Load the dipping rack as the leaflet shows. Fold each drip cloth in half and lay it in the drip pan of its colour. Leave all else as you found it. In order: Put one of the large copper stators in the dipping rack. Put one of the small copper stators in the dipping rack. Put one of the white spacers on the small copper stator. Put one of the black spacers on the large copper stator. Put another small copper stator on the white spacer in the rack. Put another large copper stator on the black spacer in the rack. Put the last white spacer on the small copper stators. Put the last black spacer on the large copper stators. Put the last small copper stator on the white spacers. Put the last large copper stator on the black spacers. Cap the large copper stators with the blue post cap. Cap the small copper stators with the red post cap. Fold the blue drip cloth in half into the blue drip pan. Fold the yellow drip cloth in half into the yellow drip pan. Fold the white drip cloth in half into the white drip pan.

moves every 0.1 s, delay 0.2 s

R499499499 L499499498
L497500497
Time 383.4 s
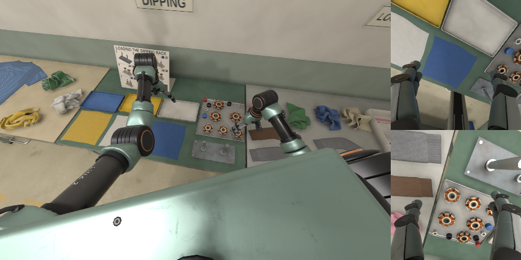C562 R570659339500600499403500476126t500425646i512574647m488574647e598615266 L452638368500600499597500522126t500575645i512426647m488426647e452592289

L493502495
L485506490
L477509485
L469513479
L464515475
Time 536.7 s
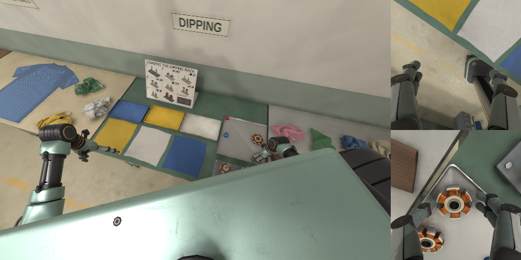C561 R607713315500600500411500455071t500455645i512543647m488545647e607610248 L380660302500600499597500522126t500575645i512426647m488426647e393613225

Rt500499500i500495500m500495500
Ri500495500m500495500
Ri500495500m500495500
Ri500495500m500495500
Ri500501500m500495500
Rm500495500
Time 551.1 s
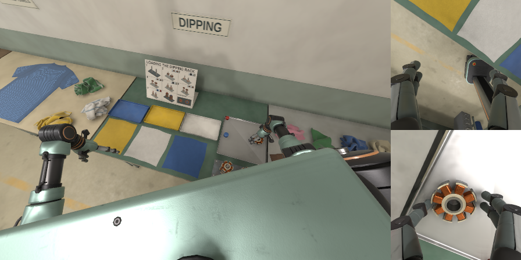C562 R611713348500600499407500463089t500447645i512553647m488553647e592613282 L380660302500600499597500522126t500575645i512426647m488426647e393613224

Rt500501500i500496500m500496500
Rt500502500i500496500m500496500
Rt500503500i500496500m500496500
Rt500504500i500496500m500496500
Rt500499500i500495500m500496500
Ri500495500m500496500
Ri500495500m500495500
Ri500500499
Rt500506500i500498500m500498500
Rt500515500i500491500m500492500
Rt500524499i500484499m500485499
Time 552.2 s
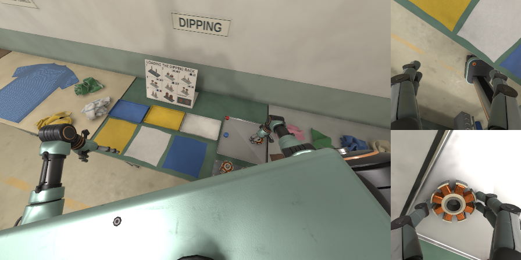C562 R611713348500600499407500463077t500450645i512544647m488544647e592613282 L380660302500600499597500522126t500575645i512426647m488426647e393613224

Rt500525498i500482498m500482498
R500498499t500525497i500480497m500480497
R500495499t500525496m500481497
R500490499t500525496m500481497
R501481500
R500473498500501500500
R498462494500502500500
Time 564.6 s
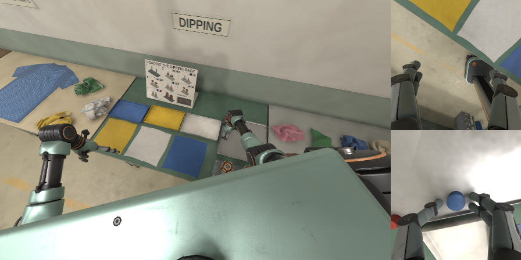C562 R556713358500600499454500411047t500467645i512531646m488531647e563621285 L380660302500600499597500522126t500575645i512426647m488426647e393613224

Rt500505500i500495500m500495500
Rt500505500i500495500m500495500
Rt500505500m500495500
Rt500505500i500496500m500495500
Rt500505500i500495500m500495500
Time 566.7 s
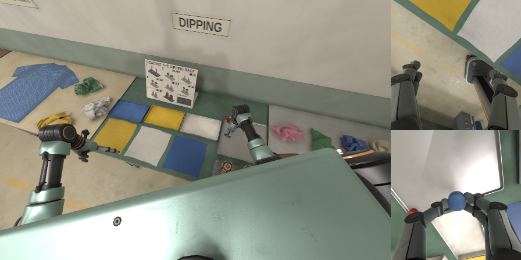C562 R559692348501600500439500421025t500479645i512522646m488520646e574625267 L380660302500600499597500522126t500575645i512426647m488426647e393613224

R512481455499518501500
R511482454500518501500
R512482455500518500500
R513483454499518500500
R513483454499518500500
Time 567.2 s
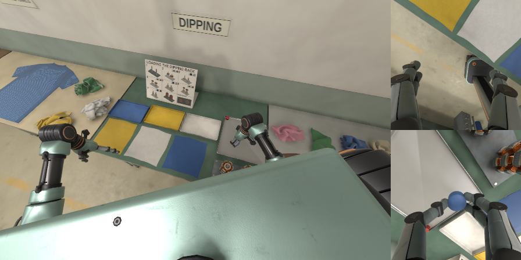C561 R565682326500600500417500445025t500479645i512522646m488520646e592620247 L380660302500600499597500522126t500575645i512426647m488426647e393613224

R513486454499518500500
R514489454500519500500
R513494453500518501500
R512498452500516501500
R510502456499512501500
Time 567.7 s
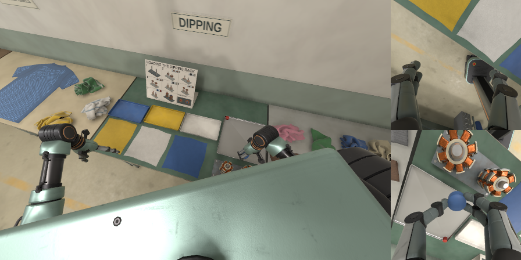C561 R572675302501600500403501474025t500479645i512522646m488520646e616599235 L380660302500600499597500522126t500575645i512426647m488426647e393613225

R508504466
R505506479
R503507490
R501507497
hold
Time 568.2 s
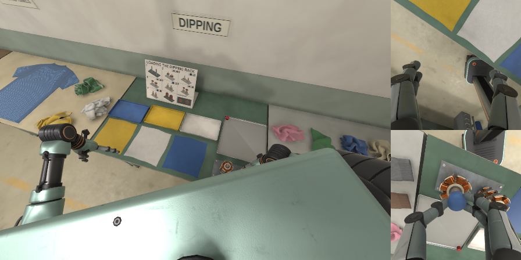C561 R575677285500600499401499488025t500479645i512522646m488520646e624585232 L380660302500600499597500522126t500575645i512426647m488426647e393613225

R500500499
hold
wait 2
R500500500
R501502500
R501503500
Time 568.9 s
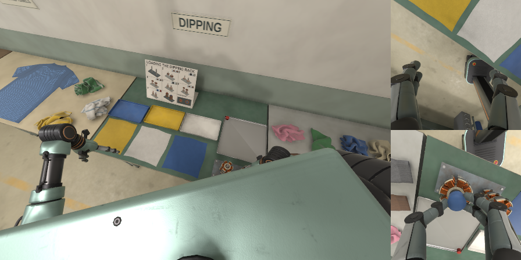C561 R576678285500600499401499488025t500479645i512522646m488520646e623587230 L380660302500600499597500522126t500575645i512426647m488426647e393613225

R501503500
hold
R500502499
hold
R499502499
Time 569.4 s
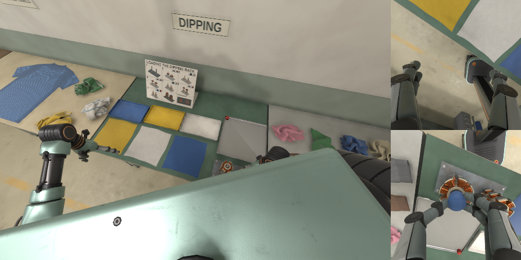C561 R576680285500600499401499488025t500479645i512522646m488520646e622589229 L380660302500600499597500522126t500575645i512426647m488426647e393613225

hold
R500502500
R500502500
R500502500
R500502499
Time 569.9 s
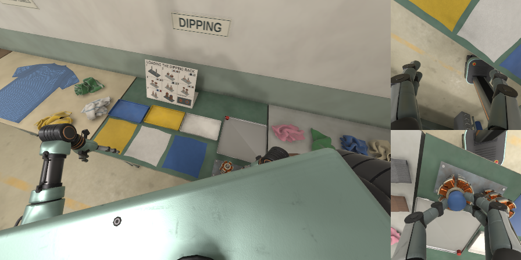C561 R576681285500600499401499488025t500479645i512522646m488520646e620591227 L380660302500600499597500522126t500575645i512426647m488426647e393613225

R500502499501501500500
R500502499
R500502498500500500500
hold
R500501499
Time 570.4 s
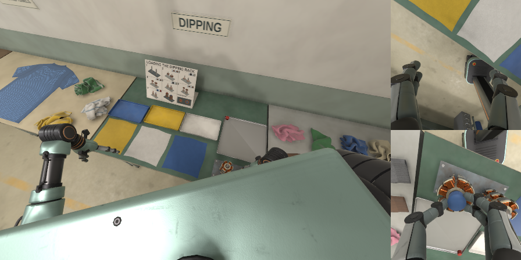C561 R576682285500600500401500488024t500479645i512521646m488520646e618592226 L380660302500600499597500522126t500575645i512426647m488426647e393613225

R500502499
R500502499
R500501499
R500502499
R500503499
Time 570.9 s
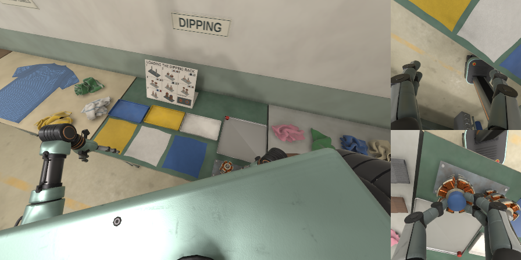C561 R576683285500600499401500488024t500479645i512521646m488520646e618593225 L380660302500600499597500522126t500575645i512426647m488426647e393613225

R500499499
hold
hold
hold
hold
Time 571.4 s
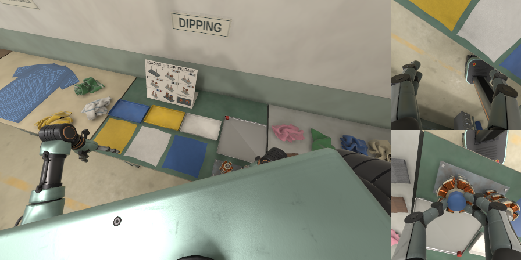C561 R576683285500600499401500488024t500479645i512521646m488520646e618593225 L380660302500600499597500522126t500575645i512426647m488426647e393613225

hold
R500500499
R500502499
R500503499
R500503499
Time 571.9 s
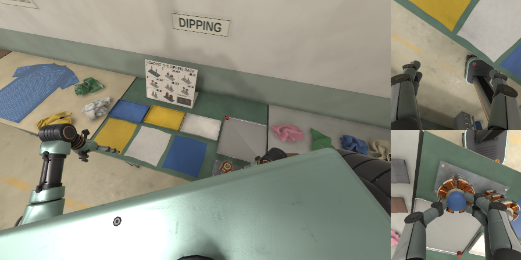C561 R576683285500600499401500488024t500479645i512521646m488520646e617593225 L380660302500600499597500522126t500575645i512426647m488426647e393613225

R500504499
hold
hold
R500504499
hold
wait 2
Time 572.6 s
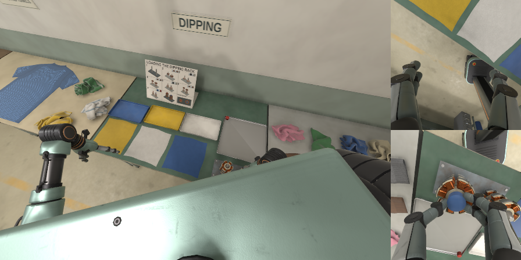C561 R576684286500600500401500488024t500478645i512520646m488519646e617594225 L380660302500600499597500522126t500575645i512426647m488426647e393613225

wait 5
R500501499
R501503499
hold
R501502499
hold
R501502499
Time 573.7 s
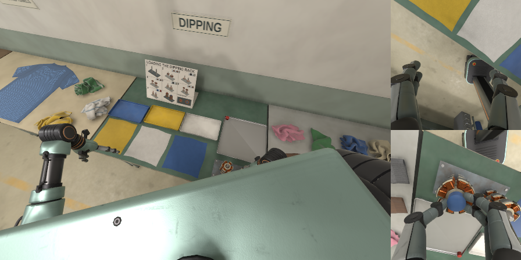C561 R576684286500600500401500488024t500478645i512520646m488519646e617593225 L380660302500600499597500522126t500575645i512426647m488426647e393613225

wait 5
R500501499
R500500499
R500499499
R500498499
R500497499
hold
R499497499
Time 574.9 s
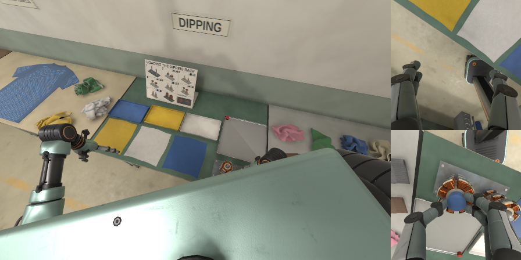C561 R576683285500600499401499488024t500478645i512521646m488519646e618593225 L380660302500600499597500522126t500575645i512426647m488426647e393613225

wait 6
R500499499
hold
hold
hold
R500499499
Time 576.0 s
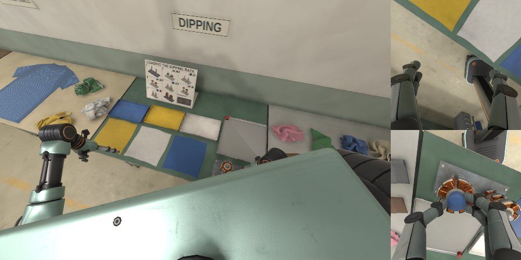C561 R576683285500600499401499488025t500478645i512521646m488519646e618593225 L380660302500600499597500522126t500575645i512426647m488426647e393613225

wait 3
R500498499t500514495i500489496m500489496
R500497499t500504499i500497499m500497499
Rt500499500i500501500m500501500
Rt500498500i500502500m500502500
Rt500497500i500503500m500503500
Rt500496500i500504500m500505500
Rt500488500i500511500m500512500
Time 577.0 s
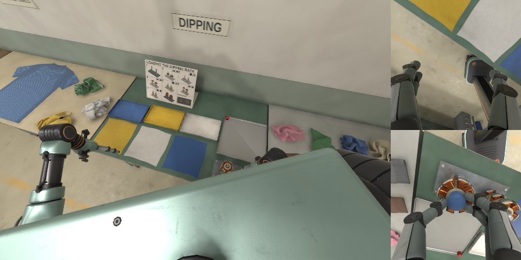C561 R576683285500600499401500488029t500476646i512523646m488522647e618593226 L380660302500600499597500522126t500575645i512426647m488426647e393613225

R501495499t500490500i500509500
R501490499t500493500i500507500
R500482502
R499476507500498499500t500501500m500501500
R498477520500492499500t500501500
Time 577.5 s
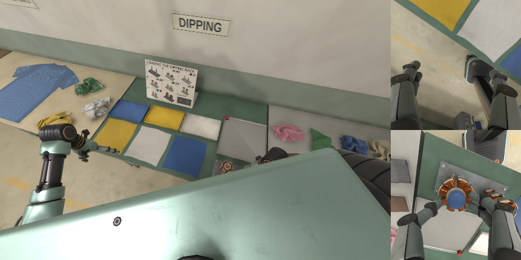C561 R576680285500600499401500488051t500465646i512533647m488533647e623588230 L380660302500600499597500522126t500575645i512426647m488426647e393613225

R496483534500487500500
R494488545500484501500t500501500i500499500m500499500
R494490547500483500500t500502500i500498500m500498500
R494492549500482500500t500504500i500497500m500497500
R495493548500482500500t500502500i500498500
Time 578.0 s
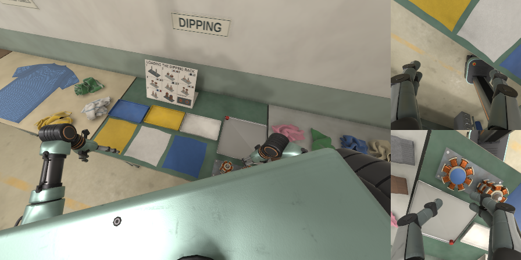C561 R574671301500600499405500470050t500466646i512533647m488533647e621595242 L380660302500600499597500522126t500575645i512426647m488426647e393613225

R495494547500482500500t500504499i500497499m500497499
R495494546501482499500t500501500i500499500m500499500
R495494546501483499500m500499500
R495493547501483500500i500499500m500499500
R496493546500483500500i500499500m500499500
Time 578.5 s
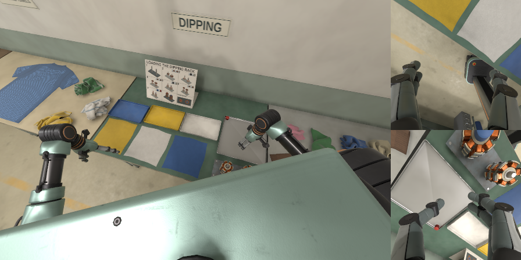C561 R571668326500600499419500441043t500470645i512530646m488530646e603613256 L380660302500600499597500522126t500575645i512426647m488426647e393613224

R496494547501482500500t500501500i500498500m500498500
R495495548501482499500t500504499i500498500m500498500
R495496548501482499500t500502500
R495497548501482500500t500504499i500498500m500498500
R496499548501483500500t500499500i500501500m500500501
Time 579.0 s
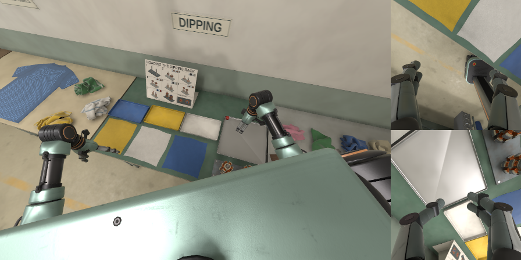C561 R569665351501600499442500419040t500471645i512529646m488529646e586618277 L380660302500600499597500522126t500575645i512426647m488426647e393613224

R496499547501483500500t500499500i500499500m500499500
R495497546501483499500
R494497546501483499500
R493498546501484500500
R495499541501490500500
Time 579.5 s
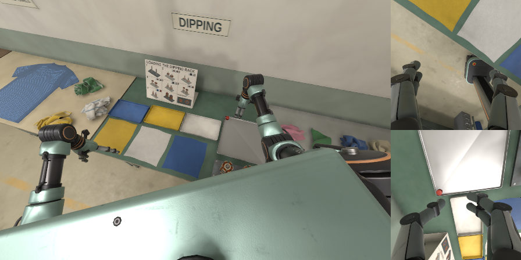C562 R566665376501600499470499405039t500471645i512528646m488527647e572610299 L380660302500600499597500522126t500575645i512426647m488426647e393613224

R497499535
R498499523
R500498513
hold
R501498500
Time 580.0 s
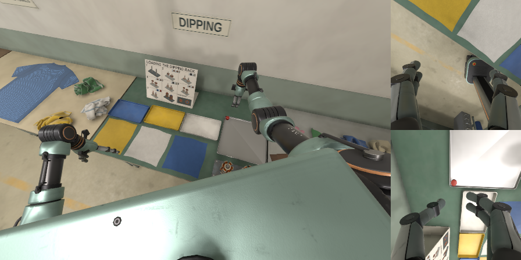C562 R564665394501600499481499402039t500471645i512527646m488527646e564596315 L380660301500600499597500522126t500575645i512426647m488426647e393613223

hold
R500499499
hold
R500502499 L500502499
R500507498e499505502 L500507499e501509502
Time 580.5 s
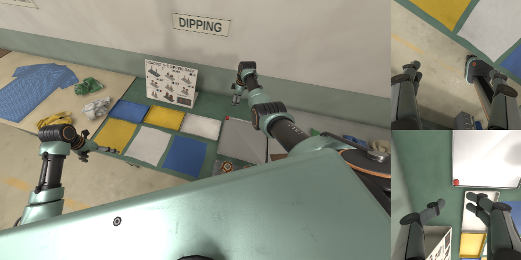C562 R564664395501600500481500402039t500471645i512527646m488527646e564595315 L380660302500600499597500522126t500575645i512426647m488426647e393613224

R500513498e499514502 L501513499e501516502
R501519498e499519502 L501519499e501522502
R501524499e498518503 L500524499e502524502
R501526498e498519503 L500526499e503524502
R500523498e498519502 L501523499e502523502
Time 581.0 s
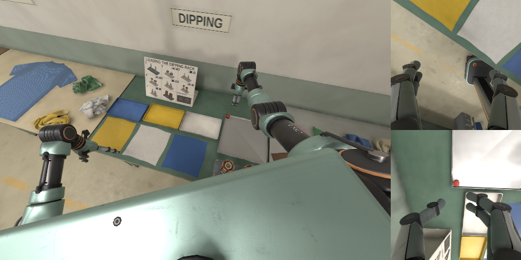C562 R564665395501600500481500402039t500471645i512527646m488527646e564595316 L380661302500600499597500522126t500575645i512426647m488426647e393613224

R500520499e499519502 L501520499e501522502
R500520498e499519502 L501520499e501522502
R500518498e499518502 L500519499e501521502
R500519498e499518502 L500520499e501521502
R501518499e499517502 L500518499e500521502
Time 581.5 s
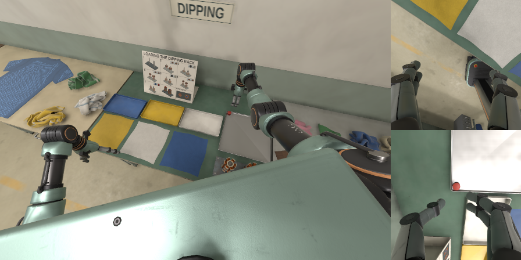C562 R564666395501600500481500402039t500471645i512527646m488527646e563595316 L380662302500600499597500522126t500575645i512426647m488426647e394614224

R501519499e499518502 L501519499e501522502
R501519499e499518502 L501519499e501522502
R500519498e499519502 L500519499e501521502
R500520498e499518502 L500520499e501521502
R500518498e499518502 L500519499e500521502
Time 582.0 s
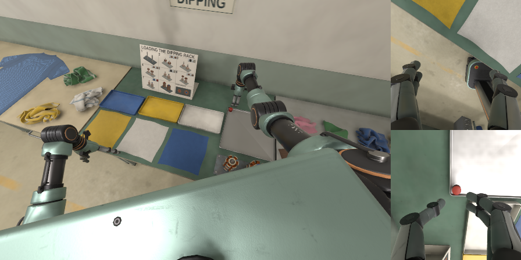C562 R564666395501600500481500402039t500471645i512527646m488527646e563595316 L380662302500600499597500522126t500575645i512426647m488426647e394614224

R500517499e499518502 L501518499e500521502
R501518499e499519502 L500518499e500521502
R501517498e500520501 L500517499e499521502
R501511499e500518501 L500511499e498518502
R500505499 L501504499
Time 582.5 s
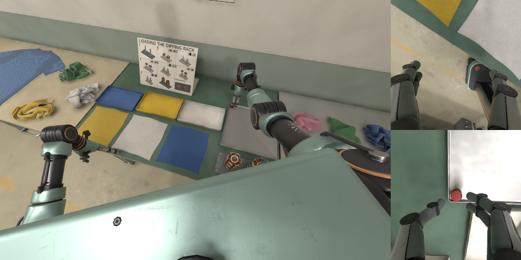C562 R564666395501600500481500402039t500471645i512527646m488527646e564595316 L380661302500600499597500522126t500575645i512426647m488426647e393614224

R500501498
hold
hold
hold
R500501498 L500500499
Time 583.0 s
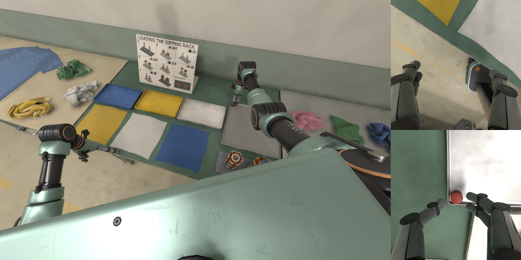C562 R564665395501600500481500402039t500471645i512527646m488527646e564595315 L380660302500600499597500522126t500575645i512426647m488426647e393613224

R500502497
R499504496
R499506496500499500500
R499509497
R499509498
R499506499
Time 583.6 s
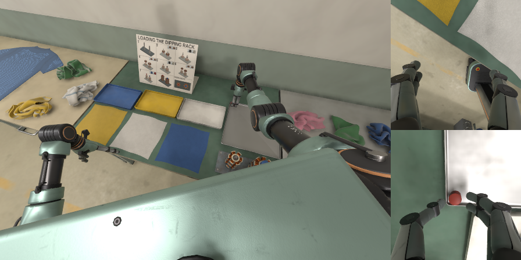C562 R563667394501600500482500402039t500471645i512527646m488527646e563596315 L380660302500600499597500522126t500575645i512426647m488426647e393613224

R500503499
R501501499
hold
hold
hold
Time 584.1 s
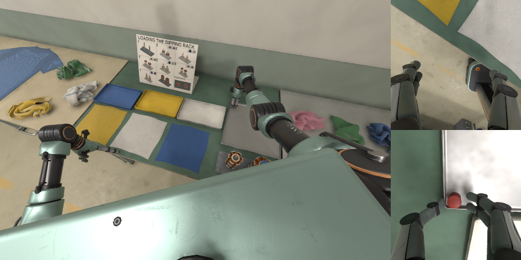C562 R563670394501600500482500402039t500471645i512527646m488527646e563595315 L380660302500600499597500522126t500575645i512426647m488426647e393613224

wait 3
R501500498
hold
hold
R501499498t500500501
hold
Rt500503500i500498500m500498500
Rt500504499i500497500m500497500
Rt500507498i500495499m500495499
Rt500507498i500495499m500495499
Rt500508498i500495499m500495499
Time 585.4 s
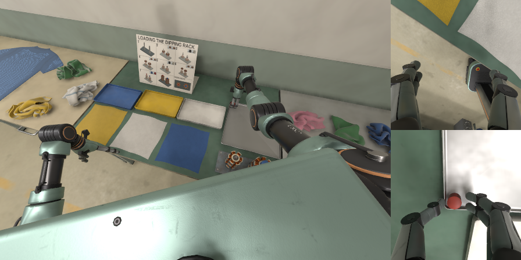C562 R563670394501600500482500402034t500473645i512525646m488525646e563596315 L380660302500600499597500522126t500575645i512426647m488426647e393613224

R500500498t500507498i500495499m500495499
Rm500495499
Rt500507498i500496499
Rt500507498m500497499
Rt500508498i500497499m500497499
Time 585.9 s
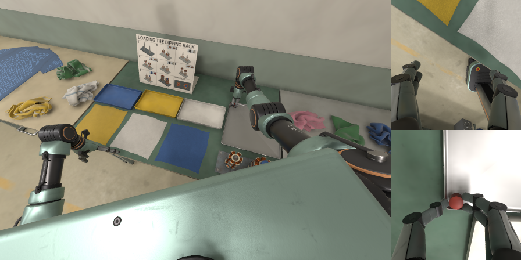C562 R563670394501600500482500402023t500478644i512519645m488518645e563596315 L380660302500600499597500522126t500575645i512426647m488426647e393613224

Rm500497499
Rt500509497i500497499m500496499
Rt500510497i500496499
Rt500513496i500494499m500494499
hold
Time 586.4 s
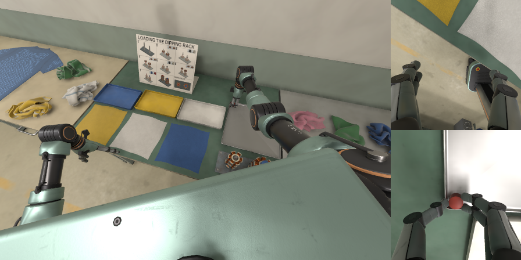C562 R563670395501600500482501402021t500479644i512517644m488517644e563596315 L380660301500600499597500522126t500575645i512426647m488426647e393613223

Rt500513496i500494499m500494499
R500499496t500514496m500493498
R500499495i500494498
R500499494
R500499492
